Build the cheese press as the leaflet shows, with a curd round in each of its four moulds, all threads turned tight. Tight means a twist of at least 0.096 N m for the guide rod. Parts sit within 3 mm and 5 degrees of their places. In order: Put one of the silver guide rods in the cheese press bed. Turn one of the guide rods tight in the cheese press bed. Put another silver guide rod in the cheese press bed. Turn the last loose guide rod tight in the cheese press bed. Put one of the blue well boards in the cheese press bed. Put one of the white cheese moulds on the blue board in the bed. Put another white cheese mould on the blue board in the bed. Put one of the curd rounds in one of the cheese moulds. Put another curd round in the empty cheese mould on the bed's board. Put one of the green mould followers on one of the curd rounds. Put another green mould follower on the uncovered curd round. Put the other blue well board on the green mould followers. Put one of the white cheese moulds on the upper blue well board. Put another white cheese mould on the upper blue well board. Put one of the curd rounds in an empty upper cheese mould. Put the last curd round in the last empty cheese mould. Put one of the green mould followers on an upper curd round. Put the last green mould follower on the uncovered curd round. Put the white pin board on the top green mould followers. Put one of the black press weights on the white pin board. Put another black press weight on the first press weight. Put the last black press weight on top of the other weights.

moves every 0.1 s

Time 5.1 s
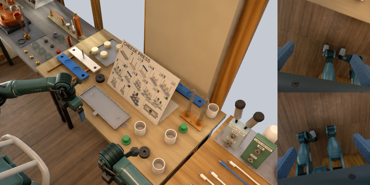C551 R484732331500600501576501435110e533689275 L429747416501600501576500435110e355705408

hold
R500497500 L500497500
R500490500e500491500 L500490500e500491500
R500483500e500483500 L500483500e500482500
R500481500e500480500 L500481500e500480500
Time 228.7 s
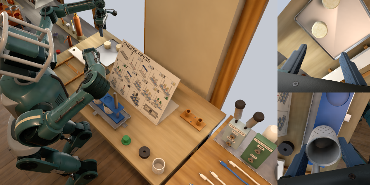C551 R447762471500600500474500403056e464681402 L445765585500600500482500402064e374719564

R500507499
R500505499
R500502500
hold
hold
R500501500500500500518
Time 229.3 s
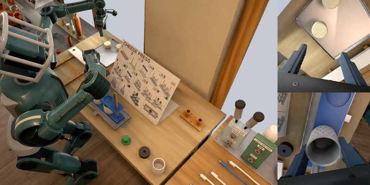C551 R447763470500600500474500403056e465682402 L445765585500600500482500402064e374719564

hold
hold
hold
hold
hold
R500493500
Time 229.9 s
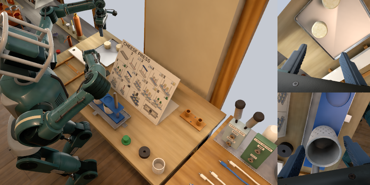C551 R447764470500600500474500403074e465682402 L445765585500600500482500402064e374719564

R500482500
R503476498e496489491
R507479493
R515485484
R525493474500500499500
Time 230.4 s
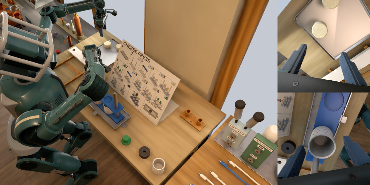C551 R450754467500600500474500403074e464678396 L445765585500600500482500402064e374719564

R533499466
R537503462500500499500e509503460
R539506461499500499500
R539506462499500498500
R538506462499500498500
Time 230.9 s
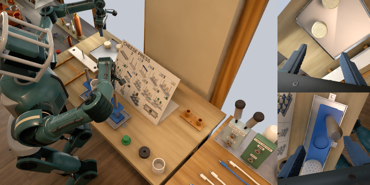C551 R470755447503600500474501403074e469681374 L445765585500600500482500402064e374719564

R538506462
R538508461499500498500e500509466
R537509460e498508468
R535510459499500497500
R533512458
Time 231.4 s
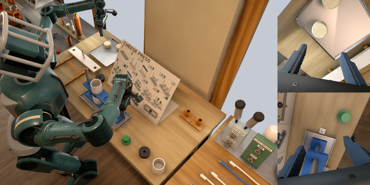C551 R491759425506600499474501403074e470687355 L445765585500600500482500402064e374719564

R530513457499500498500
R529514456499500497500e492512469
R528514456499500497500e492513472
R528514456499500497500e493522470
R528516455499501497500e493524472
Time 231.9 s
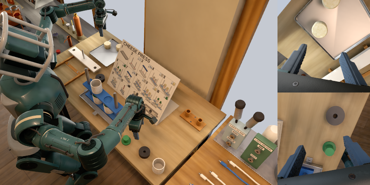C551 R507767401511599498474501403074e466696337 L445766585500600500482500402064e374719564

R528515455499501497500e492520476
R528514456499500497500e492522478
R528515456499500497500
R525514460499500498500
R521511467499500498500
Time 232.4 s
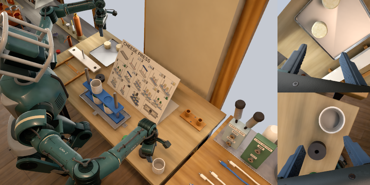C551 R522775377515599497474501404074e462707326 L445765585500600500482500402064e374719564

R514507478
R506503491
hold
hold
hold
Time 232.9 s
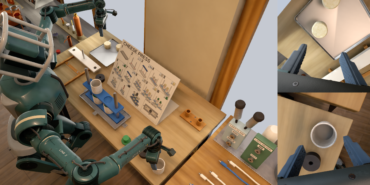C551 R526777371517599496473501404074e461709325 L445765585500600500482500402064e374719564

hold
R503511499
R507523497
R506526497
R504521498
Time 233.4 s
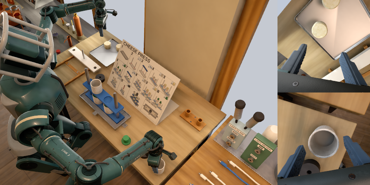C551 R528786370516599496473500404074e463712326 L445765585500600500482500402064e374719564

R503517499
R503514500
R501508500
hold
hold
R500500500
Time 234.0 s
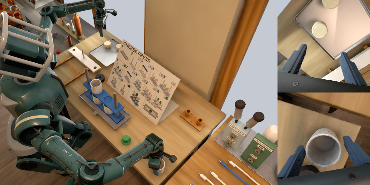C551 R529791370517599496473500404074e464714327 L445765585500600500482500402064e374719564

R500500500500500500460
R500500500500500500460
R500500500500500500460
R500500500500500500460
R500500500500500500460
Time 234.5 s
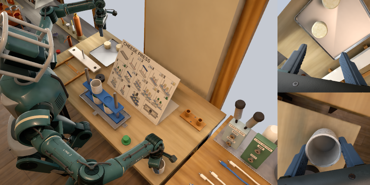C551 R529791370517599496473500404057e464714327 L445765585500600500482500402064e374719564

R500500500500500500490
R500499500500500500490
R500492500500500500490
R498484502
R490476509
R480472517
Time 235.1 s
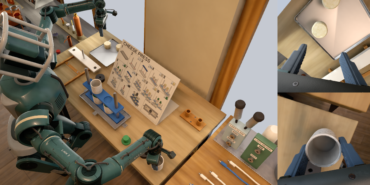C551 R526783373517599496473501404057e463712326 L445765585500600500482500402064e374719564

R470472524
R464475529
R461478532e498487502
R460480533e500485505
R459483534e503486509
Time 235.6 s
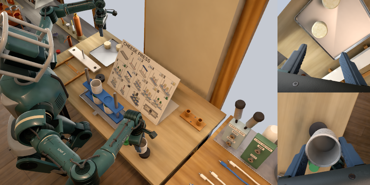C551 R505770389517598496473501404057e461706325 L445765585500600500482500402064e374719564

R459485535e506486513
R458487535e508485516
R457487535e509483520
R458489534
R459489536500500500500
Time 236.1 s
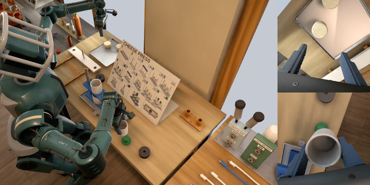C551 R482763408517598496473500404057e465697335 L445765585500600500482500402064e374719564

R460489537
R462489538e510479541
R465489542e508478547
R470489546e507481553
R478489549e504485555
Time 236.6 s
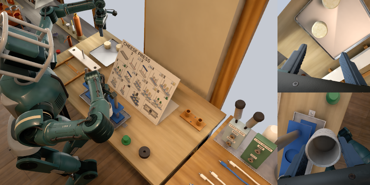C551 R463757431517598495474500404057e470686359 L445765585500600500482500402064e374719564

R486490550
R495491544
R502493535
R504496519
hold
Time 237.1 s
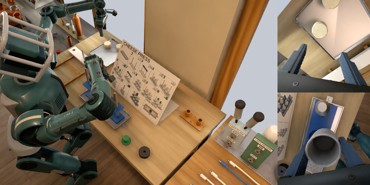C551 R462753449516599496473500404057e471683380 L445766585500600500482500402064e374719564

R500500500
R500500500
R501501501
R503506506
R504511512
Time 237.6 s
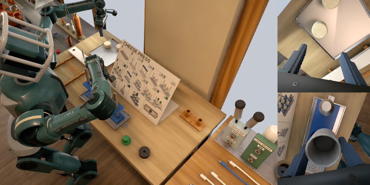C551 R462755450516599496474500404057e471684381 L445765585500600500482500402064e374719564

R504513512
R503514508
R501512504
R500511502
R500509500
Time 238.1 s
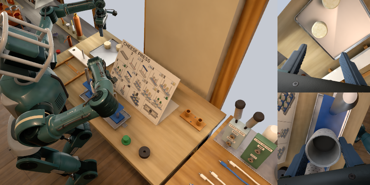C551 R463762454516599496474500404057e473687386 L445765585500600500482500402064e374719564

R500508500
hold
hold
hold
R500501500500500500516 L508506499500501500500
L518512498500502500500
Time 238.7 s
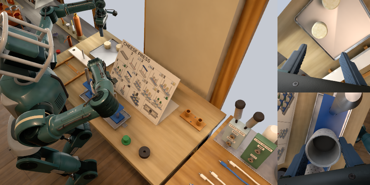C551 R463763454517599496474501404058e473688386 L447766585500600500481500402064e376719564

L527518496500503500500
L533521495500503500500e530495497
L537524495500504499500e534495495
R500498500e498496500 L536523496501504499500
R500488500 L530520496501503500500
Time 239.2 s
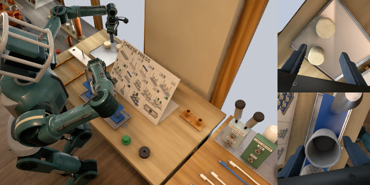C551 R463763454516599496474500404073e473688386 L464778582500600500475500403064e393717562

R501478499500499500500 L523515497500502500500
R503476496500498500500 L513508498
R506480491500496501500
R514488482500492501500
R522497474500487502500
